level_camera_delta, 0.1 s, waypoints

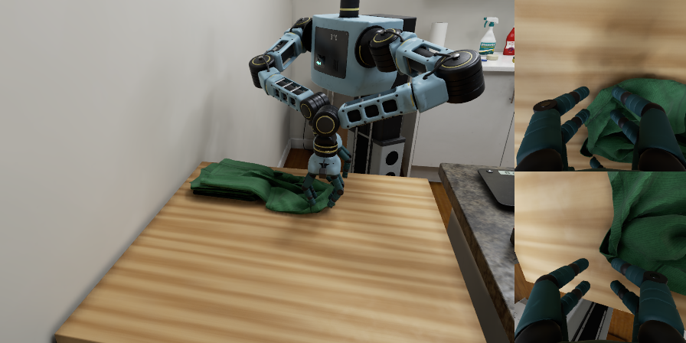R 236 530 1106, 34 94 -8, -91 35 21, 30, tips 19 -23 131, 19 23 131, -19 23 131, -19 -23 131. L 167 531 949, -1 100 0, -98 -1 22, 30, tips 18 23 132, 19 -23 131, -19 -23 131, -19 23 131. Base. Camera 1425, -1 43 90, 100 2 0

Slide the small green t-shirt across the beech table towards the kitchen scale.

R499480500502500505499t500500500i500500500m500500500r500500500 L499480500500500500499t500500500i500500500m500500500r500500500 B500500500
